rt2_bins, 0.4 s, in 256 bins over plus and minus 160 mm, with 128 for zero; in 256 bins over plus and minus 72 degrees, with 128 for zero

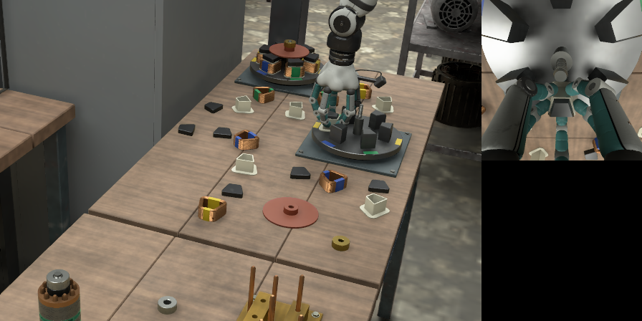R 510 -58 920, 1 -1 -100, 82 58 0, 32, tips 0 -23 146, 22 -7 146, 15 20 146, -15 20 147, -24 -8 146. Base. Camera 219 1644 1707, 26 -84 -47, -94 -32 6

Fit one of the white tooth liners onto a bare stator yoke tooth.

0 128 128 130 128 128 128 196 128 122 131 136 126 131 134 135 132 122 137 132 120 124 131 128 128 128
